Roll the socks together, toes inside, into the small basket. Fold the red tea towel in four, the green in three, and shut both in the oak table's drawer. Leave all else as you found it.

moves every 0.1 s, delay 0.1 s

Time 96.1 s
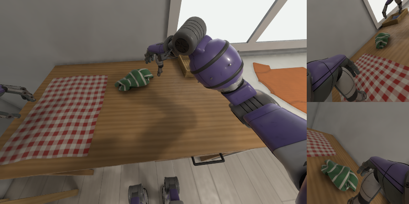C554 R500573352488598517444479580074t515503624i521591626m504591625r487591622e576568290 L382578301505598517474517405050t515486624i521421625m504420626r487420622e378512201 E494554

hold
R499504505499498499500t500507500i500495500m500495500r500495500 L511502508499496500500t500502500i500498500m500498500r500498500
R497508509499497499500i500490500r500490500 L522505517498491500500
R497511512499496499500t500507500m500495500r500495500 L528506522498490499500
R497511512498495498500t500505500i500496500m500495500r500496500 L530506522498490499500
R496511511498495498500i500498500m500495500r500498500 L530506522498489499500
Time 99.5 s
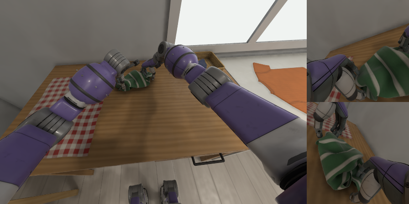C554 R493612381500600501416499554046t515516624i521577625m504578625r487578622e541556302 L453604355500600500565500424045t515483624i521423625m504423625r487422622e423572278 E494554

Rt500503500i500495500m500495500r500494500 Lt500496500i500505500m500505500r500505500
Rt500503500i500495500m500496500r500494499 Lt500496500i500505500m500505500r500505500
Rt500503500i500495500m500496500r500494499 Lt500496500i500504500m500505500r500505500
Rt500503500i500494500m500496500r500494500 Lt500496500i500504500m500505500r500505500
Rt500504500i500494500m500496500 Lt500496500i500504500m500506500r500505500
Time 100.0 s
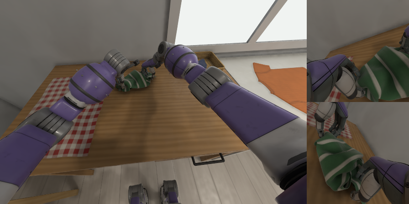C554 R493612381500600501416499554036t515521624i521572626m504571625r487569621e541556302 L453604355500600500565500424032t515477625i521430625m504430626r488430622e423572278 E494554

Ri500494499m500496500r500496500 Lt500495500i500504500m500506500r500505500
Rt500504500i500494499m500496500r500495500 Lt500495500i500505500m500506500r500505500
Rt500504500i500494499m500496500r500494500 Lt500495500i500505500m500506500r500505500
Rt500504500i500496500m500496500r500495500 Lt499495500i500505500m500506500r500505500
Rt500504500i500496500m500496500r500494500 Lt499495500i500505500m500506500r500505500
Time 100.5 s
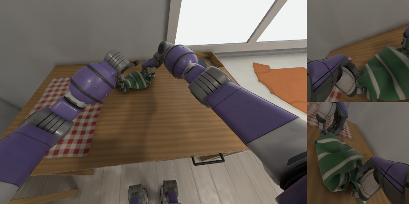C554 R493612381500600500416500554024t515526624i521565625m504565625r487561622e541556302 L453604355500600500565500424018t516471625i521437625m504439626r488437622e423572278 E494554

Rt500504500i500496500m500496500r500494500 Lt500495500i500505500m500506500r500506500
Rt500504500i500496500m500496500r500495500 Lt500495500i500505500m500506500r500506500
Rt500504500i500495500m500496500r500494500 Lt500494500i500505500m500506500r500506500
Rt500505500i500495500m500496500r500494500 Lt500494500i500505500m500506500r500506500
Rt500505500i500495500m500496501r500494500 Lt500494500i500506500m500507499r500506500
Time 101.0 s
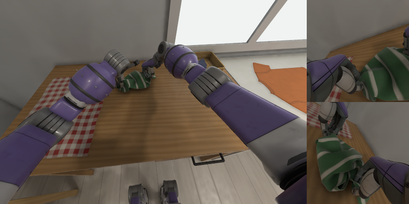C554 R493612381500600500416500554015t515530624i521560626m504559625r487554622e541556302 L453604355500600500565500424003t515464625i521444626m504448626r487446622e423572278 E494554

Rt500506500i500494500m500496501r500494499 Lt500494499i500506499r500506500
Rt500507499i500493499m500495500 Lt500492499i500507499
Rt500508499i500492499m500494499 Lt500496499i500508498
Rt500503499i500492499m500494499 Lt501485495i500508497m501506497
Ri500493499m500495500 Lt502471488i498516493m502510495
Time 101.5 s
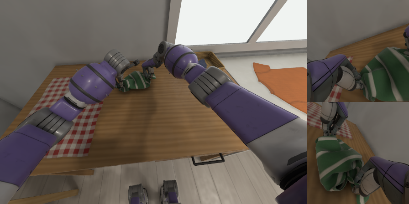C554 R493611381500600500416500554004t515534625i521554626m504552625r487547621e541556302 L453604355500600500565500424000t515463626i521448626m503450627r487453622e423572278 E494554

Ri500494498m500495500 Lt504459479i497522489m502513493
Rt501512497i499494498m500498499 Lt505461479i498524488
Rt502527490i498488494m500495496
Rt504538482i498482490m501492494
Rt505538481i499480490
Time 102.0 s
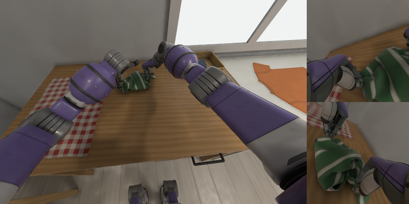C554 R493612380500600500416500554000t515536625i519549625m504550625r487547621e541556302 L453604355500600500565500424000t516458625i522445627m505459623r487453622e423572278 E494554

hold
hold
Rt504537481m499489494
hold
R500494500 L500495500
R500485500501500501500i498479489 L499488500501500501500
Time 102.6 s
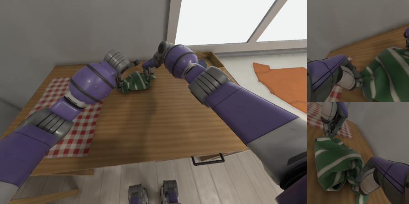C554 R493611380500600500416500554000t516537625i521549625m507550625r487547621e541556302 L453604355500600500565500424000t516458624i522445627m505459623r487453622e423572278 E494554

R501474500502500502500 L499481499502500502500
R502467500502500502500 L500476499503500502500
R502462501503500502500 L500472499503501502500
R501463500503500502500 L499473499502501502500
R503463499503501502500 L500472499503502502500e495488506
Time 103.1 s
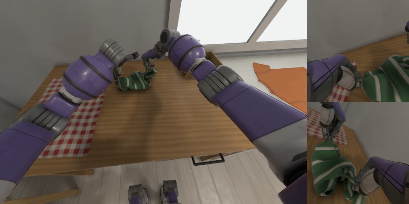C554 R493596381497600504416495554000t517537625i521549625m508550625r487547621e548556302 L453592355497600505564506423000t516458624i522445627m505459623r487453622e422569280 E494554

R506463498503501502500 L501471499504503502500e493487505
R511461495505502502500 L501468499505507503500
R516459492506503502500e531496497 L502465499505511504500
R522459488508504502500 L504461499506514505500
R527459484509505502500 L505460499507517505500
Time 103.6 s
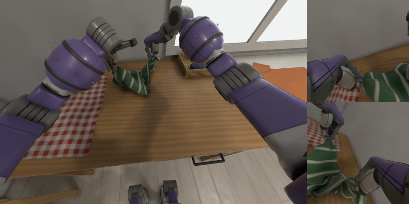C554 R499574378494599514418487556000t517537624i521549625m508550625r487547621e560553302 L453574355493599514553516417000t516458624i522445627m505459623r487453622e418562282 E494554

R530460483509506502500 L506461499508520506500
R530460483509506502500 L506460500508521506500
R531459482509506501500 L506459500508522506500e484483497
R530460483508506501500 L506461499508521505500e483483496
R531460483509506502500 L505459499509521505500
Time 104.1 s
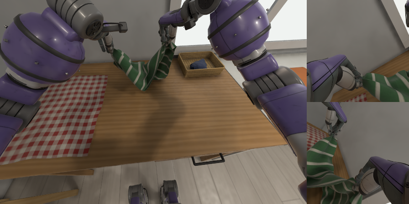C554 R515551369494594533426474562000t517537624i521549625m507550625r487547621e579552296 L457552355490594532516533407000t516458624i522445627m505459623r487453622e411554282 E494554

R529461483509506502500 L505460499508521506500
R526466485508505501500 L504466500507519505500
R519475489506504501500 L503475500505514503500
R511485494 L502485500503508502500
hold
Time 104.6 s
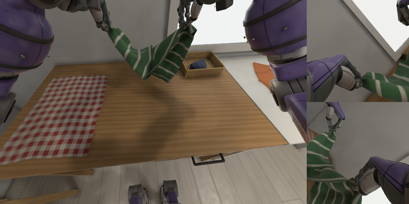C554 R528534362495589546433463564000t517537624i521549625m507549625r487547621e591548291 L459534355496589546483545412000t515458624i522445627m505459623r487453622e405546280 E494554

hold
hold
hold
hold
hold
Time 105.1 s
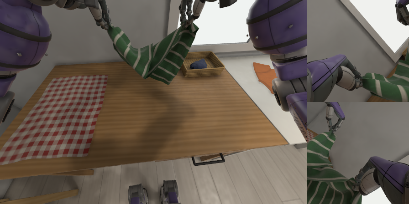C554 R529533362495589546433463564000t517537624i521549625m507549625r487547621e592548291 L459533355495589546482545413000t515457624i522445627m505459623r487453622e405546280 E494554

hold
hold
hold
hold
hold
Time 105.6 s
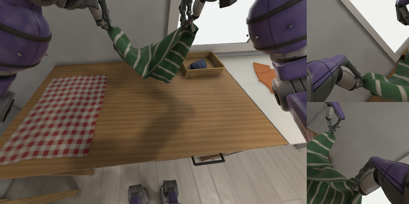C554 R529533362495589546433463564000t517537624i521549625m507549625r487547621e592548291 L459533355495589546482545412000t515457624i522445627m505459623r487453622e405546280 E494554

hold
hold
hold
hold
hold
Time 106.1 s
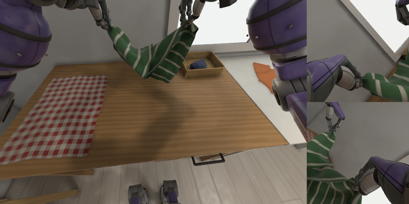C554 R529533362495589546433463564000t517537624i521549625m507549625r487547621e592548291 L459533355495589546482545412000t515457624i522445627m505459623r487453622e405546280 E494554

hold
hold
hold
hold
hold
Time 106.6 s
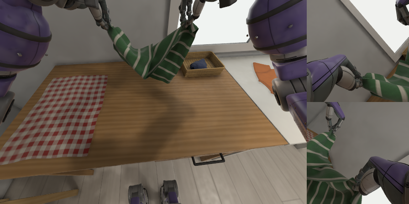C554 R529533362495589546433463564000t517537624i521549625m507549625r487547621e592548291 L459533355495589546482545412000t515457624i522445627m505459623r487453622e405546280 E494554

hold
hold
hold
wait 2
R502503496499500500500 L501503498499500500500
R505507493498500499500 L502508494497501499500
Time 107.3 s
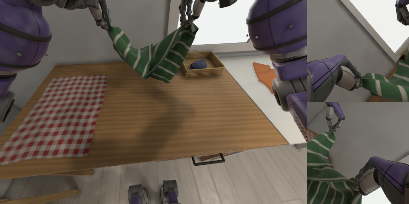C554 R529533362495589546433463564000t517537624i521549625m507549625r487547621e592548290 L459533355495589546482545412000t515457624i522445627m505459623r487453622e405546280 E494554

R508512489497501499500 L503512490496501499500
R509515485496501499500 L504514487496501500500
R511516482495501500500 L505516484496502500500
R512517481495501500500 L506517482495502500500
R513518480495501499500 L506518482495502500500
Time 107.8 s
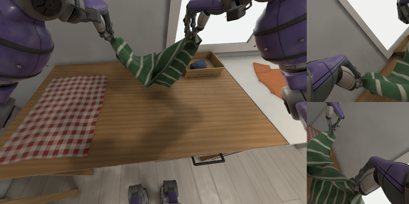C554 R534540354497592540433468567000t517537624i521549625m507549625r487547621e597550285 L461541348497592540480538410000t515457624i522445627m505459623r487453622e403549278 E494554

R513520479495501499500 L506520481495502500500
R513522479496501500500 L506522481496502500500e494508491
R514526478496501500500 L507526480496502500500e494509490
R514529477495501500500 L507530479495502500500
R514531477495501500500 L507531480495502500500
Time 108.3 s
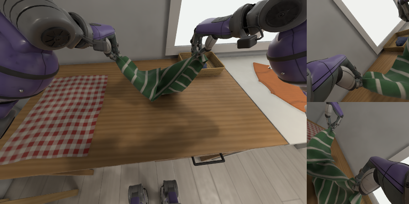C554 R541553342498595532434474571000t517538624i521549625m507549625r487547621e607553273 L465553338498595532477531408000t515457624i522445627m505459623r487453622e401554274 E494554

R514534476495501500500 L508533479495503500500
R514533476495501499500e523487464 L508532479495502500500
R515533475495501499500e522480463 L507534479495502500500
R514532476496501500500 L507532480496502500500
R514533477496502500500 L508533479495503500500
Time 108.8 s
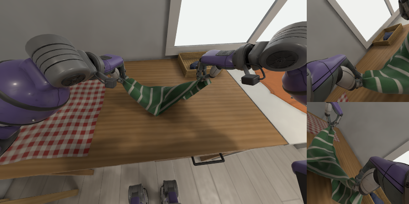C554 R548571328499597524436481574000t517538624i521549625m507549625r487547621e619549254 L469572326500597524473523407000t515457624i522445627m505459623r487453622e399562267 E494554

R515534477495502500500 L508534479495503500500
R514533477495501500500 L507533479495502500500
R513533476495500500500e502438492 L507532479496502500500
R514534475495501500500 L508533480496502500500
R514532476496502500500 L508533480495502500500e500511487
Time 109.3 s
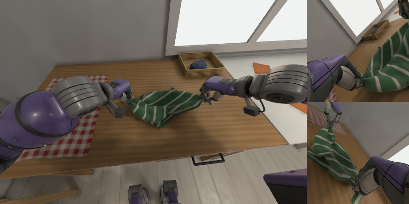C554 R556590315500599516437487577000t517538624i521549625m507549625r487547621e624522243 L473590314500599516469515406000t515457624i522445627m505459623r487453622e398570259 E494554

R511528480496501500500 L507528483496502500500e500508489
R509525484496500500500 L506524486497502500500e501508490
R507522487496501499500 L505521489497501500500e502508492
R506519488497501499500 L505520490497501500500
R504516490498500500500 L504516492497501500500
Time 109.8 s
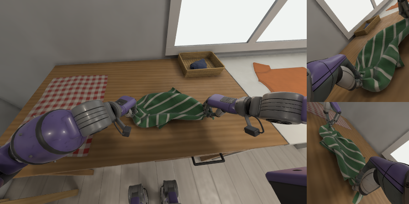C554 R561604305500600509439493579000t517538624i521549625m507549625r487547621e624518241 L476604306501600509466509406000t515457624i522445627m505459623r487453622e398575252 E494554

R503511494498500500500 L503511494
R502506497 L502506497
hold
hold
hold
R501500495497500500500 L501500495496500500500
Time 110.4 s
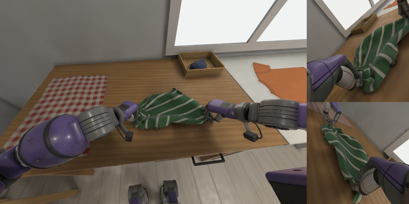C554 R562607303500600507439495579000t517538624i521549625m507549625r487547621e624519241 L477608304501600508465507406000t515457624i522445627m505459623r487453622e399578251 E494554

R502501489493500500500 L502500489492501501500
R503501484490500500500 L502501484489501501500
R503501482488500500500 L503501482488500500500
R502501484490500500500 L503501484489500500500
R502500488493500500500 L502501488492500501500
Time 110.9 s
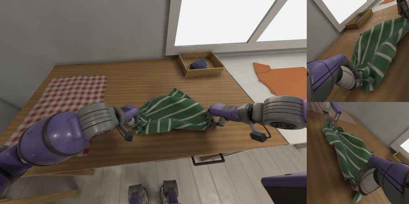C554 R563608295500600491439507579000t517538624i521549625m507549625r487547621e623513242 L478608296500600491465492407000t515457624i522445627m505459623r487453622e400578253 E494554

R501500493496500500500
L500500498
L500500499499500500500
L500500500
hold
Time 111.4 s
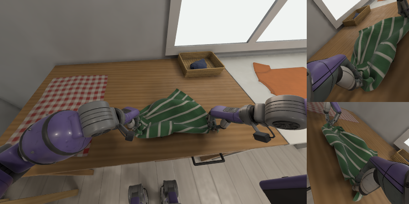C554 R564608292500599487439511579000t517538624i521549625m507549625r487547621e622509244 L479608293499599485465486407000t515457624i522445627m505459623r487453622e401578254 E494554

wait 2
Lt504470484i497521490m500501498r500497500
Lt501493495i499502497m499489501r499485502
Lt500521501i499482500m499469504r498467502
Lt500529502i499476500m499460505r499469500
Lt500537501i498477499m500470502r501478498
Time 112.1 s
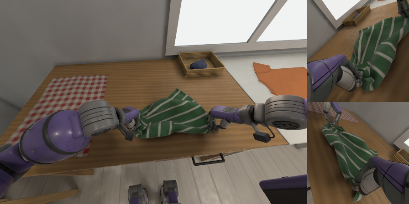C554 R564608292500599487439511579000t517538624i521549625m507549625r487547621e622509244 L479608293499599485465486407000t516457623i522441626m504449623r486439624e402578254 E494554

Lt500520500i499485499m500486499
Lt499508499i500494499m500496498r501497499
Lt499500500
Li500499500
Li500499500
L500499500
L500498500
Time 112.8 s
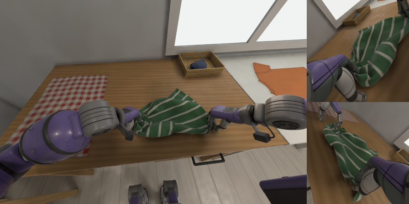C554 R564608292500599487439511579000t517538624i521549625m507549625r487547621e622509244 L479608293499599485465486407056t515489625i521418625m504418625r487417622e402578254 E494554

L500498500
L500498500
L500498500
L500498500
L500497501
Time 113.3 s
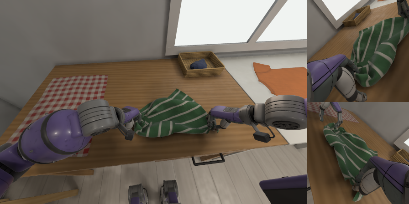C554 R564608292500599487439511579000t517538624i521549625m507549625r487547621e622509244 L479607293499599485465486407056t515489625i521417625m504418625r487417622e402578254 E494554

L500495501
L501486503499500501500
L501473507498500503500
L504467512498501504500e514485533
L510467518498503503500e517481537
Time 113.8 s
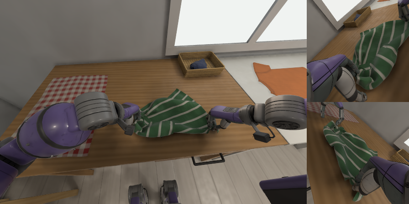C554 R564608293500599487439511579000t517538624i521549625m507549625r487547621e622509244 L479600295498599484465484408056t515489625i521417625m504418625r487417622e404576259 E494554

L518474526500505502500e518477537
L528484534503508500500e521482532
L534491540505510498500e525489527
L535495540506509497500
L536496541506509496500
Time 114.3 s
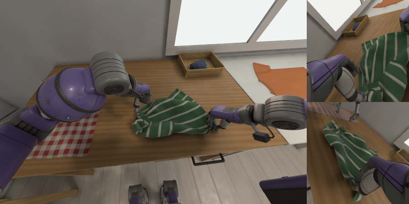C554 R564608292500599487439511579000t517538624i521549625m507549625r487547621e622509244 L490588310494599487455485412056t515489625i521417625m504418625r487417622e415567277 E494554

L537497541506510496500
L538502539506509497500
L540509536505508497500
L542517532504507497500
L542525528503506498500
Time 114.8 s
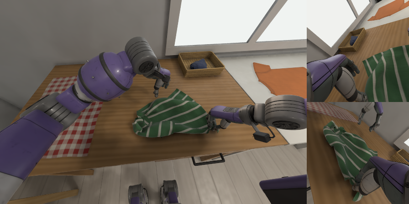C554 R564608292500599487439511579000t517538624i521549625m507549625r487547621e622509244 L511588331498600496441495420056t515489625i521417625m504418625r487417622e432564286 E494554

L539529523503505499500
L535531519503504498500
L525530514502503498500
L514529508e513506497
L506526504
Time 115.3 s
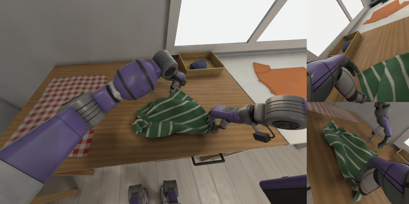C554 R564608292500599487439511579000t517538624i521549625m507549625r487547621e622509244 L530603343500600499433499425056t515489625i521417625m504418625r487417622e450567288 E494554

L502522501501500500500
L500516500
L500510499
L500505500
Li500501500
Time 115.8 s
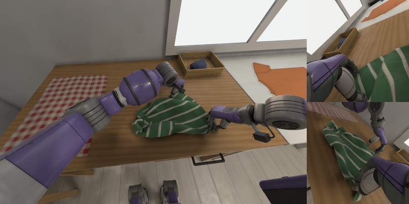C554 R564608293500599487439511579000t517538624i521549625m507549625r487547621e622509244 L532612344500600500433500426056t514489625i521417625m504418625r487417622e452570286 E494554

hold
Lt501499500
hold
Lt501495500i500505500m500505501r500505500
Lm500505500
Li500505500r500505500
Lt500495500i500505500m500505500r500505500
Li500505500m500505500r500505500
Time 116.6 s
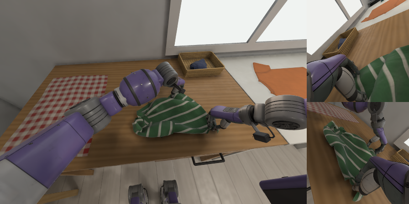C554 R564608293500599487439511579000t517538624i521549625m507549625r487547621e622509244 L532612344500600500433500426050t515487625i521422625m504423625r487422622e452570287 E494554

Li500505500r500505500
Lt501495500i500505500m500505500r500506500
Li500505500m500505500r500506500
Lt501495500i500505500m500505500r500506500
L499504500t500494500i500506500m500505500r500506500
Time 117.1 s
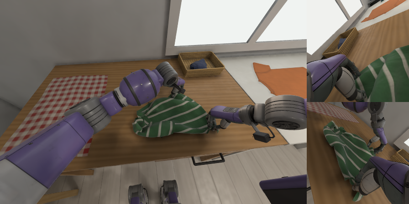C554 R564608293500599487439511579000t517538624i521549625m507549625r487547621e622509244 L532612344500600500433500426039t515483625i521429626m504430625r487431622e452570287 E494554

Lt500494500i500506500m500505500r500506500
Lt500494500i500506500m500505500r500506500
Lt500493500i500506500m500505500r500506500
Lt501493500i500506500m500505500r500506500
Lt501492499i500506499m500505500r500506500
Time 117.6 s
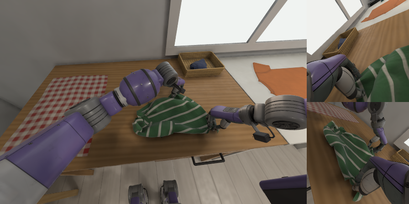C554 R564608293500599487439511579000t517538624i521549625m507549625r487547621e622509244 L532612344500600500433500426026t514478625i521437626m504438625r487440622e452570287 E494554

Lt501492499i500506499m500505500r500506500
Lt500492500i500506500m500505500r500506500
Lt500494500m500505500r500506500
Lt500494500i500504500m500505500r500506499
Lt500493500i500506500m500505500r500505499
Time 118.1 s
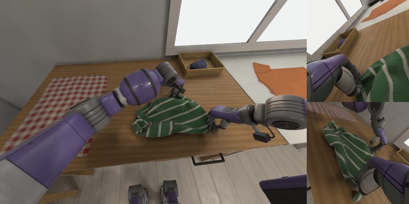C554 R564608293500599487439511579000t517538624i521549625m507549625r487547621e622509244 L532612344500600500433500426010t515470625i521445626m504445625r487449622e452570287 E494554

Lt500493500i500506500m500505500
Lt500493500i500506499m500505500
Lt500492499i500505498m500505500
Lt501489497i499506498m500503499
Lt503475490i498514494m501507496
Lt505463482i497521490m501511494
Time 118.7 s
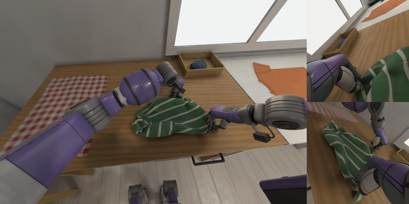C554 R564608293500599487439511579000t517538624i521549625m507549625r487547621e622509244 L532612344500600500433500426000t514465626i521450625m504451626r487453621e452570287 E494554

Lt506461479i498522488m501511493
Lt506461480
hold
Li497523488m498511494
hold
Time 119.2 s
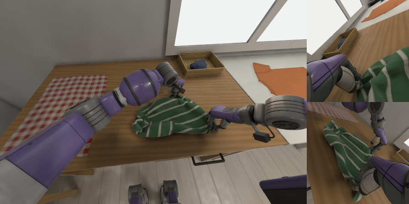C554 R564608293500599487439511579000t517538624i521549625m507549625r487547621e622509244 L532612344500600501433500426000t515462625i521450626m508451625r487453621e452570287 E494554

Re501503498
Re504510492
Re504513491 L499504500500500500500
Re504512491
Re504513490
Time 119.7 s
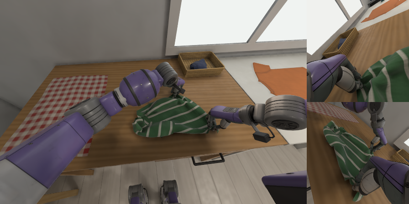C554 R564608293500599487439511579000t517538624i521549625m507549625r487547621e623512242 L532612344500600501433501426000t515462624i521450626m504451625r487453621e452570286 E494554

Re504513490
Re502512493
Re502509494
Re502508494
hold
